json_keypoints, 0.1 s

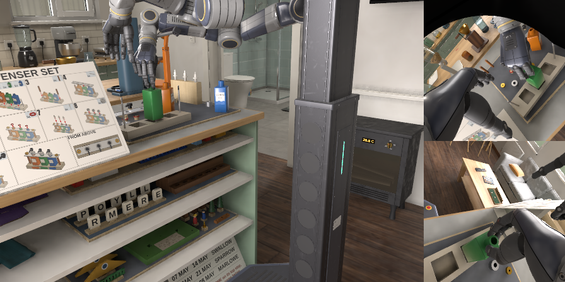R 448 183 1050, -1 0 -100, -64 77 1, 15, tips 15 31 124, 24 61 126, 7 62 125, -10 43 56, -22 42 51. L 399 303 1152, 0 0 -100, -96 30 0, 96, tips 15 12 123, 21 -106 124, 4 -106 125, -13 -107 122, -28 -104 102. Base. Camera -580 916 1247, 67 -67 -32, -71 -70 -3
{"right": {"points": [449.0, 182.8, 1169.9, 459.1, 169.1, 1049.8, 436.4, 196.3, 1050.0], "thumb": [15.2, 31.0, 124.0], "index": [23.8, 60.7, 125.7], "middle": [6.5, 62.3, 125.0], "ring": [-10.2, 43.2, 55.7], "little": [-22.0, 41.7, 50.8]}, "left": {"points": [399.8, 303.7, 1272.2, 343.9, 320.6, 1152.4, 454.7, 286.4, 1152.0], "thumb": [15.1, 12.0, 123.1], "index": [21.1, -105.7, 124.2], "middle": [4.0, -106.2, 125.3], "ring": [-12.5, -106.9, 121.5], "little": [-28.1, -104.4, 102.2]}, "base": [0.0, 0.0, 0.000]}

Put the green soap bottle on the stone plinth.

{"right": {"points": [449.9, 182.4, 1164.4, 454.1, 174.5, 1044.3, 440.8, 190.5, 1044.6], "thumb": [16.1, 44.0, 120.4], "index": [22.8, 54.8, 123.6], "middle": [6.1, 55.7, 122.5], "ring": [-10.3, 43.5, 55.6], "little": [-21.5, 41.5, 51.0]}, "left": {"points": [399.8, 303.5, 1272.2, 343.9, 320.5, 1152.4, 454.8, 286.2, 1152.0], "thumb": [15.0, 12.0, 123.1]}, "base": [-0.2, -0.1, 0.000]}
